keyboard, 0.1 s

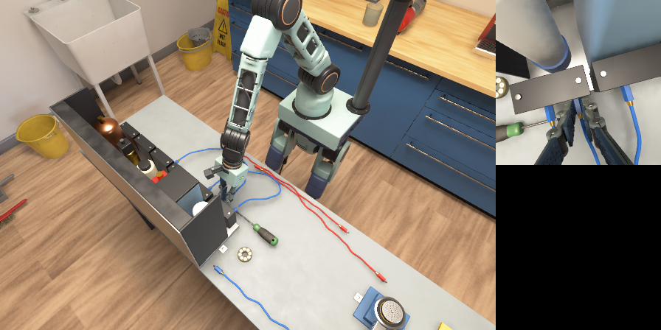R -97 908 482, -19 96 -21, -74 0 67, 13. Base. Camera 976, -2 82 57, 100 2 0

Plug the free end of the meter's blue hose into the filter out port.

> z14
